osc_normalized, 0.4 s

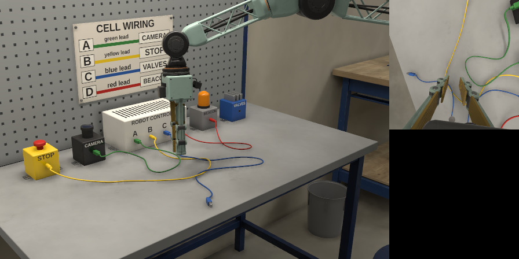R 990 -520 103, 7 14 -99, -43 -89 -16, 37. Base. Camera 1945 652 711, -62 -71 -34, -75 66 0

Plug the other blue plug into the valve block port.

[0.035, 0.284, -0.005, -0.138, 0.051, 0.433, 0.58, 0.000, 0.000, 0.000]
